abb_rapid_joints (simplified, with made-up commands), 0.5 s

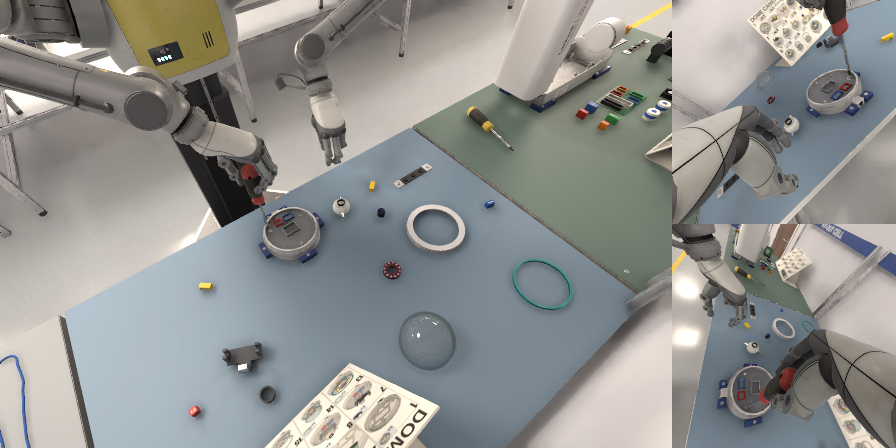R joints 112 54 -115 114 -95 21 -148, 515 -39 211, 0 0 -100, 56 83 0, 26, tips 15 28 134, 25 70 135, 7 71 135, -11 65 132. L joints 85 67 -104 141 -148 65 -79, 432 192 94, 0 0 -100, -98 20 0, 42, tips 14 -22 134, 26 -80 135, 7 -80 135, -11 -44 71. Torso joints 781. Base. Camera 1014 -154 705, -50 31 -81, 57 82 -4
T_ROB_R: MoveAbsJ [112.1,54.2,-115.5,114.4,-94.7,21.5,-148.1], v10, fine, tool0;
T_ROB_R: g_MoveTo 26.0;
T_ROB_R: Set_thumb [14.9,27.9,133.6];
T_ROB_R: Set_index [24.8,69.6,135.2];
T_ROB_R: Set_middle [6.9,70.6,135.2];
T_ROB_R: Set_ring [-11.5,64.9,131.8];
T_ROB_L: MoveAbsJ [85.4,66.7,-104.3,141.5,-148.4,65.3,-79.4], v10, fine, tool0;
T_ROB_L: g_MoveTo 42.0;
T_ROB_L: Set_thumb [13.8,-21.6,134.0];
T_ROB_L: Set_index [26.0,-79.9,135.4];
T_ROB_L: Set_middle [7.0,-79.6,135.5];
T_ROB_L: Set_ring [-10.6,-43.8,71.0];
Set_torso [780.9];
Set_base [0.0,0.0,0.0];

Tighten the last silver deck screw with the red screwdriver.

T_ROB_R: MoveAbsJ [112.2,54.1,-116.3,114.9,-97.7,20.0,-145.3], v10, fine, tool0;
T_ROB_R: g_MoveTo 11.0;
T_ROB_R: Set_thumb [7.9,46.0,128.0];
T_ROB_R: Set_index [23.7,58.0,132.0];
T_ROB_R: Set_middle [7.4,65.5,133.8];
T_ROB_L: g_MoveTo 41.8;
T_ROB_L: Set_thumb [14.0,-21.6,134.1];
T_ROB_L: Set_index [26.0,-79.4,135.3];
T_ROB_L: Set_middle [7.0,-79.1,135.4];
T_ROB_L: Set_ring [-10.7,-43.8,71.1];
